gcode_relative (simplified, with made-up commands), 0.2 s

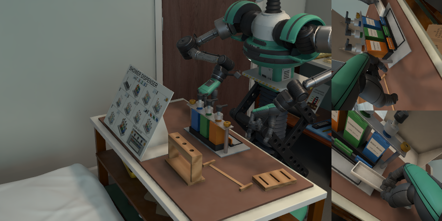R 352 1 891, 1 1 -100, 100 9 1, 0, tips 15 41 124, 23 53 125, 8 53 124, -10 42 56, -22 42 50. L 375 369 926, 46 20 -87, -27 96 8, 37, tips 15 -10 124, 15 -82 126, 6 -43 74, -10 -40 66, -22 -39 59. Base. Camera 1292 1424 1627, -42 -82 -40, -89 46 -1

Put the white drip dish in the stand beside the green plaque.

T1 G91 G1 X-8.8 Y44.7 Z0.1 A0.0 B-0.1 C-1.4 S0.0
T2 G91 G1 X0.0 Y0.0 Z0.0 A0.0 B0.0 C0.0 S37.6
